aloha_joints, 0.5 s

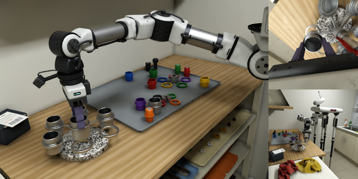R joints -19 108 -95 73 -71 91 25, 577 507 163, -1 -1 -100, 92 -40 0, 50. Torso joints 668. Base. Camera 9 853 541, 63 -65 -41, -73 -68 -5
[-0.337, 1.877, -1.662, 1.272, -1.246, 1.581, 0.433, 0.46, 0.668, 0.000, 0.000, 0.000]

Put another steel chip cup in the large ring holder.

[-0.339, 1.850, -1.681, 1.282, -1.266, 1.551, 0.440, 0.36, 0.668, 0.000, 0.000, 0.000]
